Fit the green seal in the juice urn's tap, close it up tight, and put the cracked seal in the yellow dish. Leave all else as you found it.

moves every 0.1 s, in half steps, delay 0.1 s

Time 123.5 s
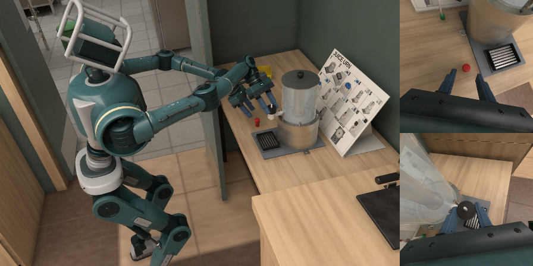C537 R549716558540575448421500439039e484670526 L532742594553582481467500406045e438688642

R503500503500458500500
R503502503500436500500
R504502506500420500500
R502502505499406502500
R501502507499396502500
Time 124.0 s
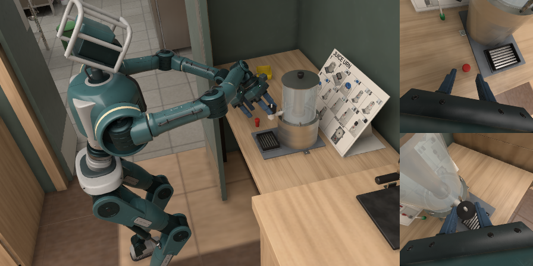C537 R550716559559575469453501412039e491666507 L532742594553582481467500406045e438688642

R499502508499390502500
R498502510499392502500
R496502509499398502500e489496403
R494502508501410503500e488498429
R495502506501424503500e490502454
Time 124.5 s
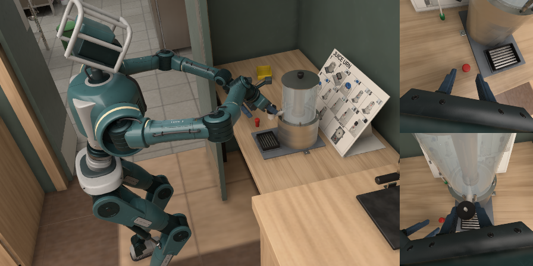C537 R550715561560575529544500410039e492664476 L532742594553582481467500406045e438688642

R495502506502432501500e496516474
R495502506502434501500
R493500506502434501500
R493500506502442501500
R496500505502466501500
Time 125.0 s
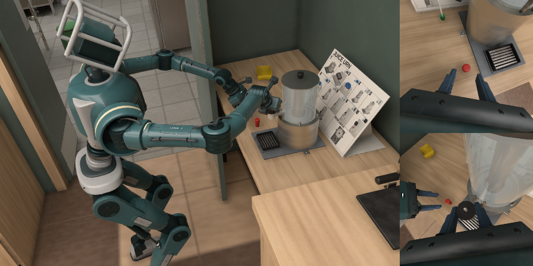C537 R549715561527575560591500459039e490670469 L532743594553582481467500406045e438688642

hold
R497500503499498502500
hold
hold
hold
R500500500500500500500
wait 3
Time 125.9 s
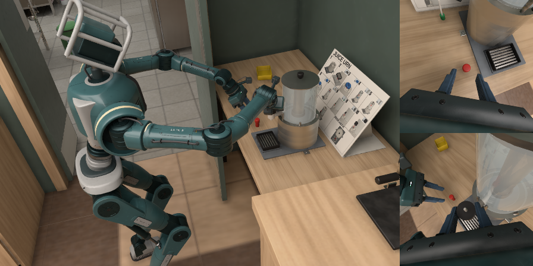C537 R549715562521575563595500468039e490671469 L532742594553582481467500406045e438688642

R500500500500500500515
R500500500500500500513
R500500500
hold
R500500500500504500500
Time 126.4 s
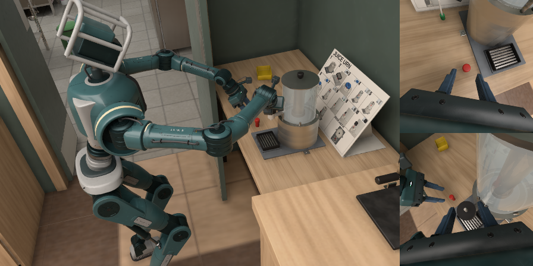C537 R549715562521575563595500468052e490671469 L532742594553582481467500406045e438688642

R500500500499526502500
R502500501499550502500
R502502501500562500500
R503502499500564500500e502474514
R503500497500566500500
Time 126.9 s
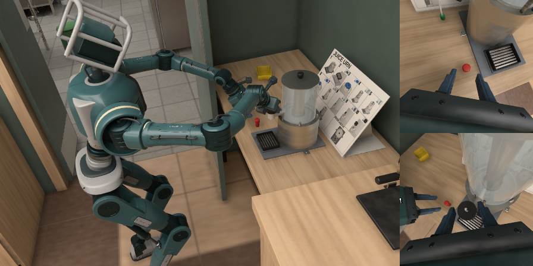C537 R550716562544575549575500433052e490665469 L532742594553582481467500406045e438688642

R504500495500572500500
R504500495500584500500
R504500495500596500500
R503500493500606500500
R501500492498612499500e498500633
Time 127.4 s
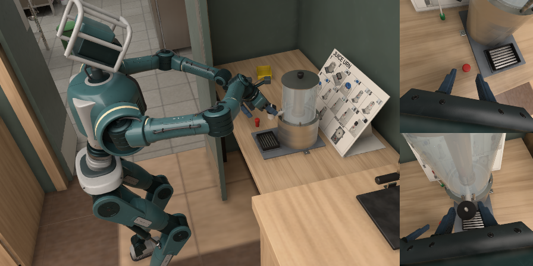C537 R551716560566575504506501400052e493663487 L532742594553582481467500406045e438688642

R499500493498606499500
R498500495498598499500
R496502494500586500500
R495500498500570500500
R496500498500554500500
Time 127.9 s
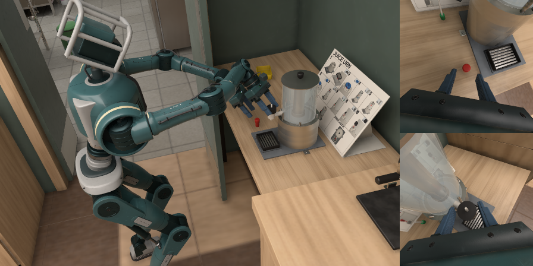C537 R550716559550575457434500425052e489666514 L532742594553582481467500406045e438688642

R496500498500530500500
hold
hold
R503500499
hold
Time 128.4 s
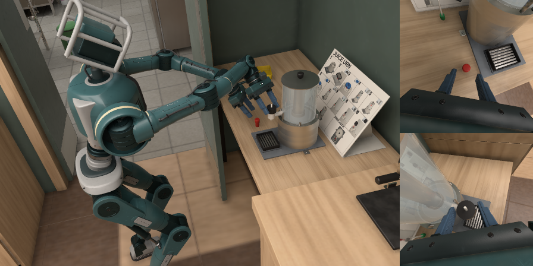C537 R549716559541575448421500438052e484669526 L532742594553582481467500406045e438688642

hold
R500500500500500500460
R500500500500500500460
R502500501500500500460
R504500502500500500461
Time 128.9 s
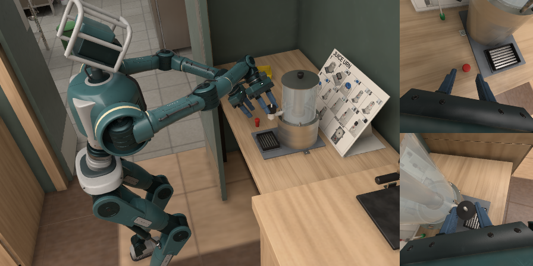C537 R549716558541575448421500438039e484669526 L532742594553582481467500406045e438688642

hold
hold
R501500503500494500500
R503500503500476500500
R503502503500454500500
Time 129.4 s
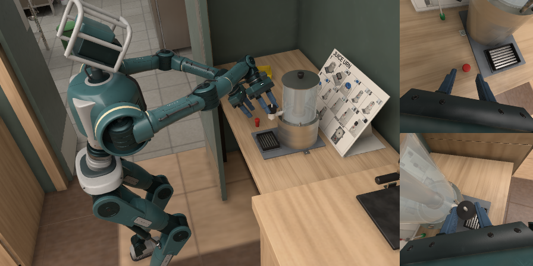C537 R550716558544575451425500434038e485668523 L532742594553582481467500406045e438688642

R503502503500434500500
R502502505500420500500
R502502505501408503500
R501502507501396503500
R499502508501390503500
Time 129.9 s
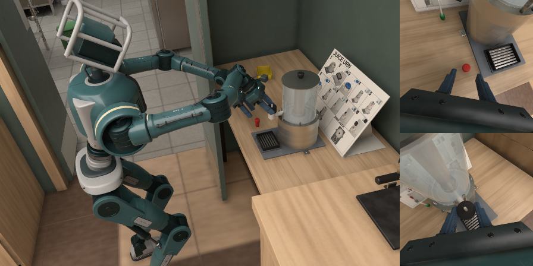C537 R551715560565575487480500402038e492663500 L532742594553582481467500406045e438688642

R496502509501394503500e495496384
R496502509501400503500e489492407
R494502508501412503500e489500432
R495502506502424501500e491508452
R495502506502432501500e494516469
